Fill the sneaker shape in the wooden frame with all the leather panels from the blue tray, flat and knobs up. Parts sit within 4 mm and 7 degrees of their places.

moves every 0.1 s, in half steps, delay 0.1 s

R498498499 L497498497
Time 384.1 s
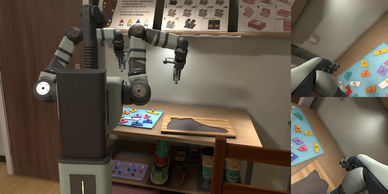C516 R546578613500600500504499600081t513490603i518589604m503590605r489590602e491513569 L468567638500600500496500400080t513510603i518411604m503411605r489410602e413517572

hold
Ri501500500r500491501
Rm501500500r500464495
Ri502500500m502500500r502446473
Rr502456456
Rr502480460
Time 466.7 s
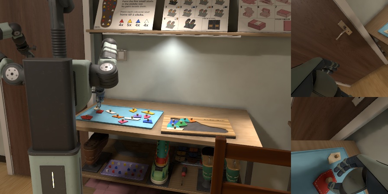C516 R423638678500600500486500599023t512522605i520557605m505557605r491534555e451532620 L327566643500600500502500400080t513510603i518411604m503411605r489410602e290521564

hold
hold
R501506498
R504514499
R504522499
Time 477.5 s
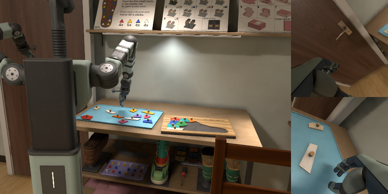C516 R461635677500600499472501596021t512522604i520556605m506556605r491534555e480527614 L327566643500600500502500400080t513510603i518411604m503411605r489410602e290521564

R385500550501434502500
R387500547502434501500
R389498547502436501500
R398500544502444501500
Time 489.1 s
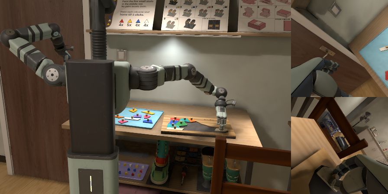C516 R611639588496600499486499401008t513528604i520550605m506547606r491534554e558563591 L382566643500600500493500400080t513510603i518411604m503411605r489410602e338521568

R498498499502500499500
hold
hold
hold
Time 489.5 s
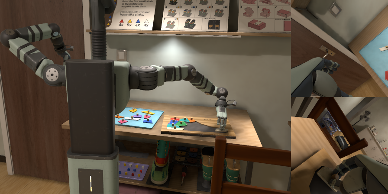C516 R612640588496600500484499401008t513528604i520550605m506547606r491534554e559563591 L382566643500600500493500400080t513510603i518411604m503411605r489410602e338521568

hold
R498498499
R495498497
hold
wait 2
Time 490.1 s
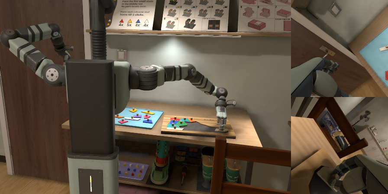C516 R611640588496600500484499401008t513528604i520550605m506547606r491534554e559562591 L382566643500600500493500400080t513510603i518411604m503411605r489410602e338521568

R498502494503506497500
R496504493507508496500
R496506495508506498500
R497506497504502499500
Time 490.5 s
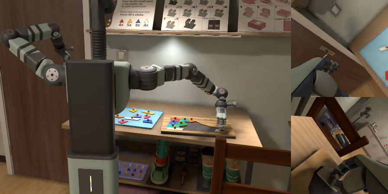C516 R611640588498600503481503402008t513528604i520550605m506547606r491534554e560561590 L382566643500600500493500400080t513510603i518411604m503411605r489410602e338521568

R499506496
R501504498
R503502495
R503502495
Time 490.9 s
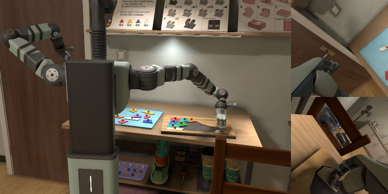C516 R612642587498600504480503402008t513528604i520550605m506547606r491534554e561561589 L382566643500600500493500400080t513510603i518411604m503411605r489410602e338521568

R501500496
hold
hold
R501498498
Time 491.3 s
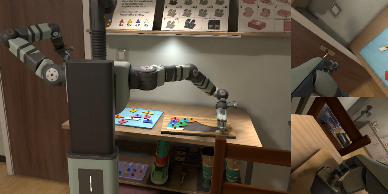C516 R612642587498600504480503402008t512528604i520549605m506547606r491534554e561562589 L382566643500600500493500400080t513510603i518411604m503411605r489410602e338521568

R503498497
hold
Rt500502500
R499500498t500501500
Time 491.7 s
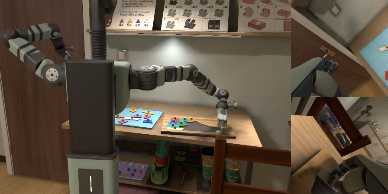C516 R612642587499600504480503402008t512528604i520549605m506547606r491534554e561562588 L382566643500600500493500400080t513510603i518411604m503411605r489410602e338521568

R499502498t501500500m500501500
Rt500499500i500501500
Ri500502500m500502500
R499494498t500499500i500503500m500502500
R498484499t500496499i500505500m500504500
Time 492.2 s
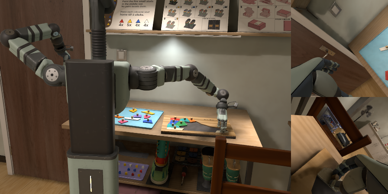C516 R612642587499600504480503402010t512526605i520550605m506548605r491534554e561563588 L382566643500600500493500400080t513510603i518411604m503411605r489410602e338521568

R494472500500496500500t500494500i500506501m500507500r500500501
R488464502500492500500t500496500i500504501m500508500
R473470508500482500500
R455480516499468498500m500502500r500500501
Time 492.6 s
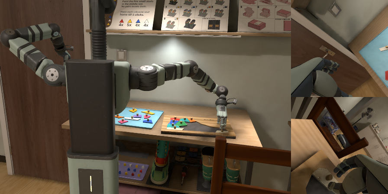C516 R612638587498600504483503401021t512522604i520556605m506554605r491534554e560557589 L382566643500600500493500400080t513510603i518411604m503411605r489410602e338521568

R438488523499454498500
R425494529501444498500
R416496532501436498500
R412496533501434498500
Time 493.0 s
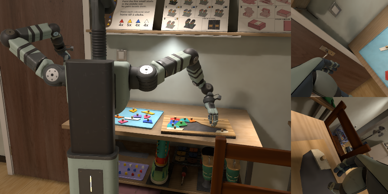C516 R597635594499600503521504402022t512521604i520556606m506557605r491534555e559541586 L382566643500600500493500400080t513510603i518411604m503411605r489410602e338521568

R412498533499434498500
R414500533499434498500
R414500533499434498500
R414498533499434498500
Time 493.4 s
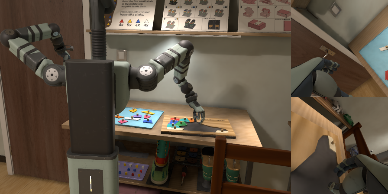C516 R578635602499600503566502425022t512521604i520556606m506556605r491534555e553531588 L382566643500600500493500400080t513510603i518411604m503411605r489410602e338521568

R412498533500434500500
R414498533500434500500
R414500535501434498500
R414500535502432499500
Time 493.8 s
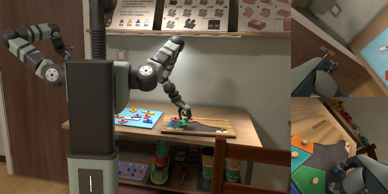C516 R561635609499600502592501461022t512521604i520556606m506556605r491534555e542527595 L381566643500600500493500400080t513510603i518411604m503411605r489410602e338521568

R414500535500434500500e446496527
R416500534499434498500e447500526
R416500534500434500500e444498523
R414498535500434500500e447496518
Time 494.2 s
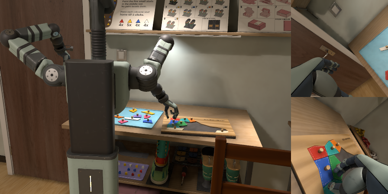C516 R540635618500600502599500517022t512521604i520556606m506556605r491534555e529526601 L381566643500600500493500400080t513510603i518411604m503411605r489410602e338521568

R414500535500434500500
R414500535500434500500
R416500534500434500500
R416500534500432500500
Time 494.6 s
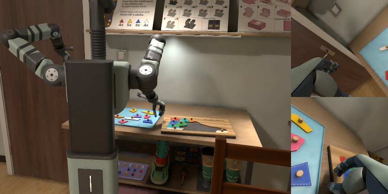C516 R521635626500600501578499563022t512521604i520556606m506556605r491534555e518525605 L381566643500600500493500400080t513510603i518411604m503411605r489410602e338521568

R416500534501432502500
R415498536501434502500
R417498536500436500500
R420500533500436500500
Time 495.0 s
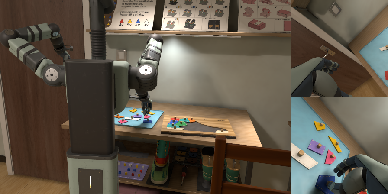C516 R502635635500600501538499593022t512521604i520556606m506556605r491534555e515524605 L381566643500600500493500400080t513510603i518411604m503411605r489410602e338521568

R425500529499440502500
R437502526499448502500
R451508519501460502500
R466514512500472500500
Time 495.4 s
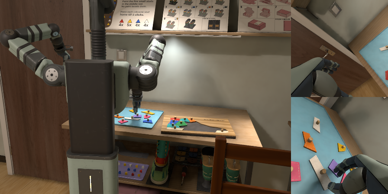C516 R486635641500600500497500600022t512521604i520556606m506556605r491534555e518526605 L381566643500600500493500400080t513510603i518411604m503411605r489410602e338521568

R481512506500484500500
R492508502
R499504498501498502500
hold
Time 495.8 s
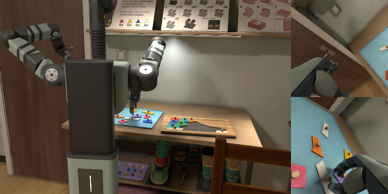C516 R482638643500600500487500599022t512521604i520556606m506556605r491534555e518528606 L381566644500600500493500400080t513510603i518411604m503411605r489410602e338521568

hold
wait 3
R504500499
hold
hold
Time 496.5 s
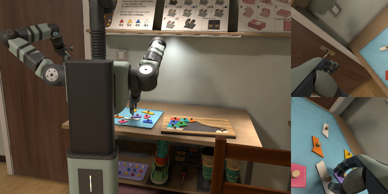C516 R483638643500600500487500599022t512521604i520556606m506556605r491534555e519529606 L381566643500600500493500400080t513510603i518411604m503411605r489410602e338521568

hold
R501506498
R500516500
R500524500
R499526498
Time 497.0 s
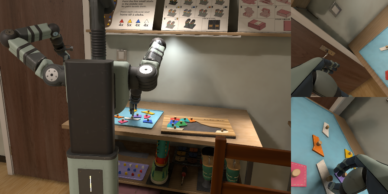C516 R483640643500600500487500599022t512521604i520556606m506556605r491534555e519530607 L381566643500600500493500400080t513510603i518411604m503411605r489410602e338521568

R501522498
R501514498
R501506498
hold
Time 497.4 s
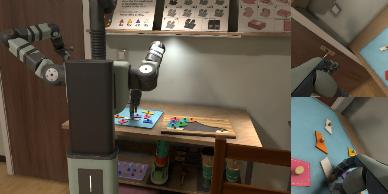C516 R483644643500600500487500599022t512521604i520556606m506556605r491534555e518534609 L381566644500600500493500400080t513510603i518411604m503411605r489410602e338521568

hold
Rt501502500i500497500m500498500
Rt501505500i500494500m500495500
Rt500505500m500495500
Rt500505500i500494500m500495500
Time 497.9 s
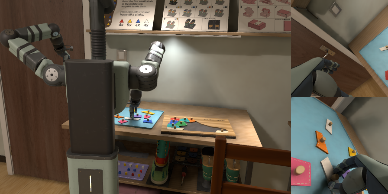C516 R483645643500600500487500599018t513523604i520554606m506555605r491534555e518535609 L381566643500600500493500400080t513510603i518411604m503411605r489410602e338521568

Rt500504500i500494500m500495500
Rt500504500i500494500m500495500
Rt500501500i500498499m500494500
Rt500499500m500494500
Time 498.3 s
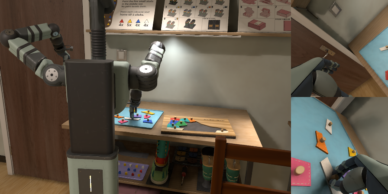C516 R483645643500600500487499599008t513527605i520548606m506548606r491534555e518535609 L381566643500600500493500400080t513510603i518411604m503411605r489410602e338521568

Rt500503499i500496499m500499499
Rr500500499
hold
R501494498
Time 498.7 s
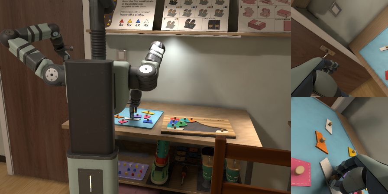C516 R483645643500600500487500599008t513526605i520547606m506546606r491534555e518535609 L381566643500600500493500400080t513510603i518411604m503411605r489410602e338521568

R501486498
R500474500
R500470500
R501478498
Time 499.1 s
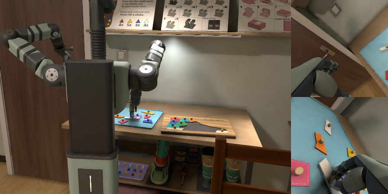C516 R482642643500600500487500599007t512527605i521546606m506547605r491534554e518532608 L381566644500600500493500400080t513510603i518411604m503411605r489410602e338521568

hold
hold
R502500499
hold
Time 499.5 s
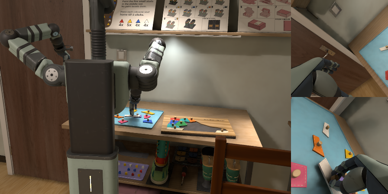C516 R482639643500600500487500599007t512527605i521546606m506547605r491534554e518530607 L381566643500600500493500400080t513510603i518411604m503411605r489410602e338521568

Rt502504499r500501499
R501494498
R501488498
R504478499500502500500
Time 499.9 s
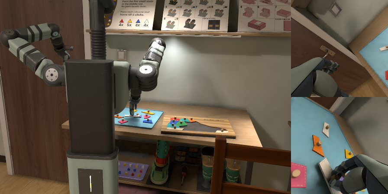C516 R482639643500600500487500599007t513527605i521546606m506547605r491534553e518530607 L381566643500600500493500400080t513510603i518411604m503411605r489410602e338521568

R506468498500506500500e507480488
R513468496500514500500
R527478492500526500500
R540488488499540498500
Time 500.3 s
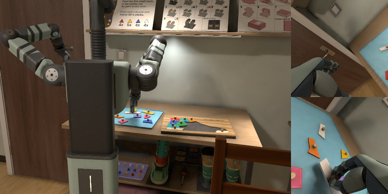C516 R484634643500600500492500600007t513527605i521546606m506547605r491535553e519525604 L381566643500600500493500400080t513510603i518411604m503411605r489410602e338521568

R550496485499552498500
R558498484499560498500
R566498482501564498500
R571498478501568498500
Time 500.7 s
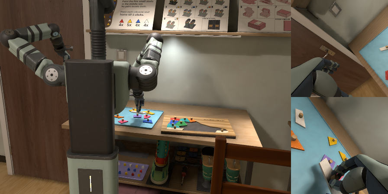C516 R494632640500600499528501596007t513527605i521546606m506547605r491535553e514523604 L381566643500600500493500400080t513510603i518411604m503411605r489410602e338521568

R572500476499568498500
R572500476499568498500
R573500473501568498500e512512505
R575500471501568498500
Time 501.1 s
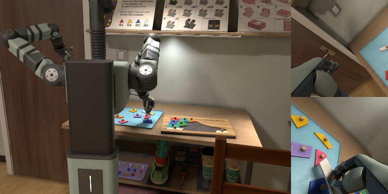C516 R509632635501600499571500570007t513527605i521546606m506547605r491535553e511523605 L381566643500600500493500400080t513510603i518411604m503411605r489410602e338521568

R574498467502568499500
R575498465502568499500
R574498463499568498500
R573500459499566498500
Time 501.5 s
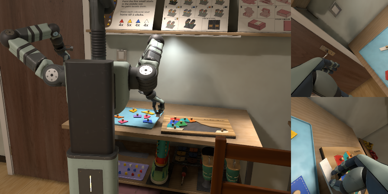C516 R525632629501600500597499525007t513527605i521546606m506547605r491535553e517525605 L381566643500600500493500400080t513510603i518411604m503411605r489410602e338521568

R572500455501566498500
R571500451501566498500
R569500452500566500500
R566498449500568500500e563514479
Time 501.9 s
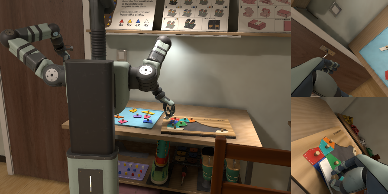C516 R541632619502600500597498475007t513527605i521546606m506547605r491535553e527527603 L381566643500600500493500400080t513510603i518411604m503411605r489410602e338521568

R565498447501568498500e564516476
R561500448501566498500
R559500446501566498500
R555500446501566498500e541506471
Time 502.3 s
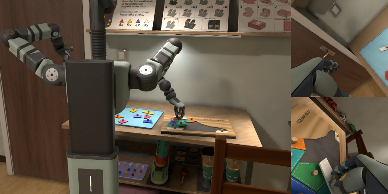C516 R555632608502600499572498431007t513527605i521546606m506547605r491535553e541530597 L381566643500600500493500400080t513510603i518411604m503411605r489410602e338521568

R551500447499564498500e537504470
R544504453500558500500e539512471
R536514462502550499500e540522475
R527522471501536498500
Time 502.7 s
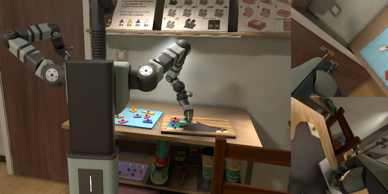C516 R566633597503600499532498405007t513527605i521546606m506547605r491535553e551531590 L381566643500600500493500400080t513510603i518411604m503411605r489410602e338521568

R518528482499522498500
R508526491500510500500
R501518496
R499508498
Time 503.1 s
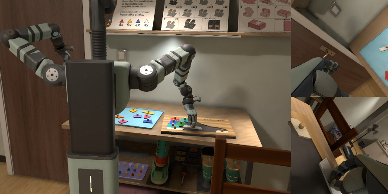C516 R571638593503600498513498401007t513527605i521546606m506547605r491535553e555537588 L382566643500600500493500400080t513510603i518411604m503411605r489410602e338521568

hold
hold
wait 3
R498498499
hold
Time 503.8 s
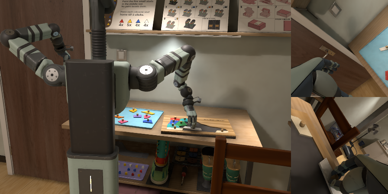C516 R571640593503600499513498401007t513527605i521546606m506547605r491535553e556538588 L382566643500600500493500400080t513510603i518411604m503411605r489410602e338521568

hold
hold
R497504497502496499500
R497506497501492498500
R498508499
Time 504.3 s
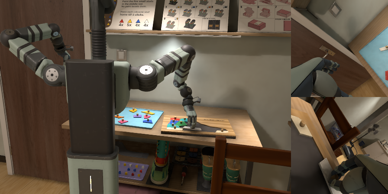C516 R571640593503600499514499401007t513527605i521546606m506547605r491535553e556537588 L382566643500600500493500400080t513510603i518411604m503411605r489410602e338521568

R498508499500496500500
R499506496
R501504496
R500504494
